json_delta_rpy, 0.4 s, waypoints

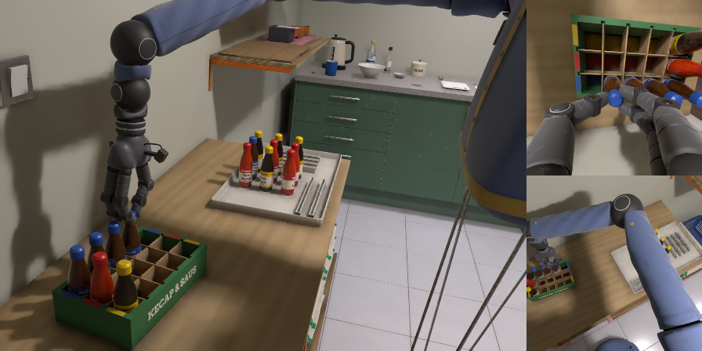R 823 86 166, 0 9 -100, 7 99 9, 15, tips 0 -20 176, 15 18 178, -15 17 178. Base. Camera 288 879 663, 26 -88 -39, -95 -31 7

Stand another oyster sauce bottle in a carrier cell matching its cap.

{"arm": {"position": {"x": 0.0, "y": -0.3, "z": -1.3}, "grip": 0.15, "thumb": {"thumb_x": 0.0, "thumb_y": -3.7, "thumb_z": 0.1}, "index": {"index_x": 0.0, "index_y": 4.0, "index_z": 0.1}, "middle": {"middle_x": 0.0, "middle_y": 3.9, "middle_z": 0.1}}}
